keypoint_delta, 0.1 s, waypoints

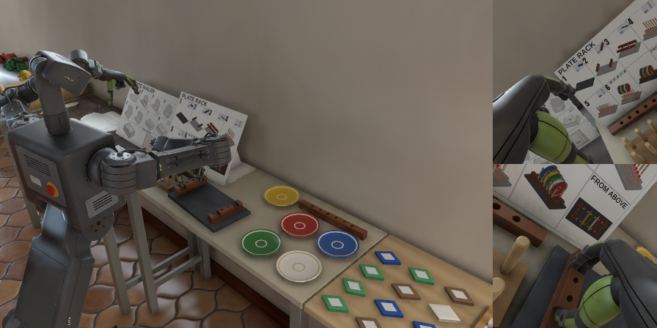R -251 940 1539, 1 100 0, 77 -1 63, 54, tips 15 11 125, 24 81 125, 6 81 125, -10 43 56, -22 41 51. L -507 651 1714, 14 98 11, -76 18 -62, 96, tips 15 12 123, 23 -106 124, 6 -106 125, -10 -40 66, -21 -39 60. Base. Camera 998, -2 49 87, 100 3 0

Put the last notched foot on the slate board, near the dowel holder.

R501512501509500508486502489t501513499i499493500m500493499r500500500l501498501 L502500501497499497496501500t500500500i499500500r500500501l500500500
